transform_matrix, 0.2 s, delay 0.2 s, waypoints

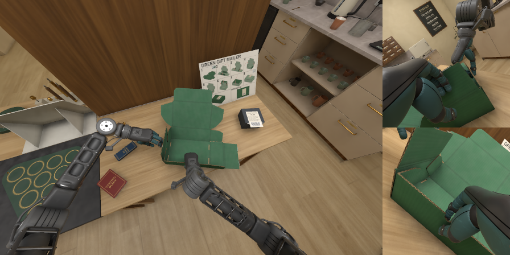R 397 12 830, 7 2 -100, 99 9 7, 0, tips 17 40 124, 22 52 125, 3 50 124, -13 48 120. L 474 177 906, -1 -41 -91, 4 91 -41, 33, tips 15 -22 125, 24 -70 126, 7 -69 125, -10 -40 66. Base. Head 0 60. Camera 227 0 1505, 50 0 -87, 0 -100 0
right matrix: -0.090 0.994 0.070 0.397 0.996 0.089 0.019 0.012 0.012 0.071 -0.997 0.830; gripper: 0.000; thumb: 0.017 0.040 0.124; index: 0.022 0.052 0.125; middle: 0.003 0.050 0.124; ring: -0.013 0.048 0.120
left matrix: -0.999 0.038 -0.013 0.474 0.039 0.911 -0.410 0.177 -0.004 -0.410 -0.912 0.906; gripper: 0.033; thumb: 0.015 -0.022 0.125; index: 0.024 -0.070 0.126; middle: 0.007 -0.069 0.125; ring: -0.010 -0.040 0.066
base: 0.000 0.000 0.000
head: 0.000 1.047

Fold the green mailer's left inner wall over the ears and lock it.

right matrix: -0.092 0.994 0.066 0.395 0.996 0.091 0.013 0.011 0.007 0.067 -0.998 0.820; thumb: 0.019 0.071 0.108; index: 0.019 0.035 0.117; middle: 0.004 0.042 0.120; ring: -0.011 0.045 0.120
left matrix: -1.000 0.025 -0.007 0.471 0.026 0.930 -0.367 0.148 -0.002 -0.367 -0.930 0.901; gripper: 0.030; thumb: 0.015 -0.024 0.125; index: 0.023 -0.069 0.126; middle: 0.007 -0.070 0.125; ring: -0.010 -0.039 0.066
head: -0.002 1.047
